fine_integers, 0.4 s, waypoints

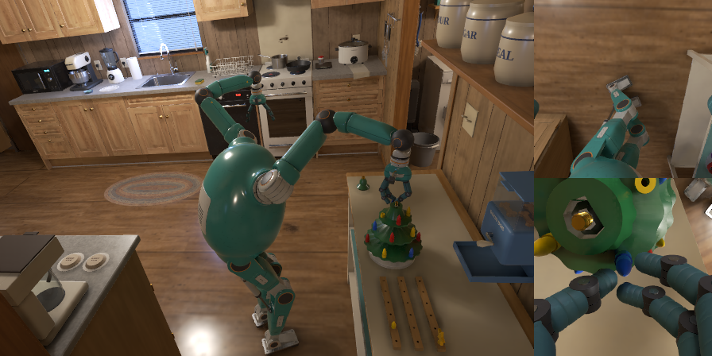R 450 -405 226, -8 -3 -100, -64 77 2, 5, tips 0 -13 144, 12 17 147, -12 2 142. L 237 525 270, 0 0 -100, 89 -46 0, 126, tips 0 75 145, 12 -74 147, -12 -74 147. Base. Camera -233 -1244 1000, 22 82 -53, 94 -32 -12
44978,-40499,22554,10433,-28760,93,533,0,-1295,14358,1151,1685,14668,-1152,211,14225,23721,52465,27003,-26784,-16376,22,12610,0,7514,14545,1152,-7403,14656,-1151,-7404,14655,0,0,0

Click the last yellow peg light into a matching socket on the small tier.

43704,-42567,28080,11715,-28352,10,3007,0,-2365,14452,1152,2395,14688,-1152,2233,14624,23717,52474,27003,-26852,-16382,74,12610,0,7514,14544,1152,-7403,14656,-1152,-7404,14655,3,-44,1
